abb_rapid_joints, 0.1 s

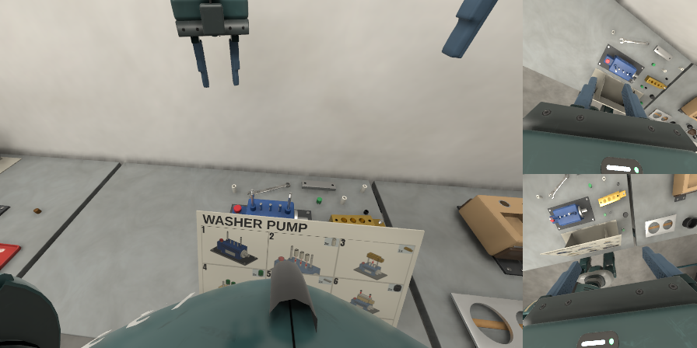R joints 158 40 -121 95 -41 105 -133, 356 -216 544, 0 0 -100, 0 -100 0, 110. L joints 136 19 -126 73 -44 90 -123, 504 131 447, 0 0 -100, 30 -95 0, 46. Torso joints 479. Base. Head 6 45. Camera 110 9 590, 70 8 -71, 11 -99 0
T_ROB_R: MoveAbsJ [158.1,40.4,-121.1,95.1,-40.6,104.9,-132.9], vmax, fine, tool0;
T_ROB_R: g_MoveTo 110.0;
T_ROB_L: MoveAbsJ [136.2,18.6,-125.5,72.9,-44.3,90.0,-122.7], vmax, fine, tool0;
T_ROB_L: g_MoveTo 46.2;
Set_torso [479.3];
Set_base [0.0,0.0,0.0];
Set_head [6.2,44.9];

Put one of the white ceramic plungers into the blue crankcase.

T_ROB_R: MoveAbsJ [158.2,40.3,-121.0,94.9,-40.6,105.1,-133.0], vmax, fine, tool0;
T_ROB_L: MoveAbsJ [129.5,20.3,-125.6,75.5,-49.8,83.7,-110.6], vmax, fine, tool0;
T_ROB_L: g_MoveTo 31.6;
Set_torso [478.2];
Set_base [-0.2,0.1,0.0];
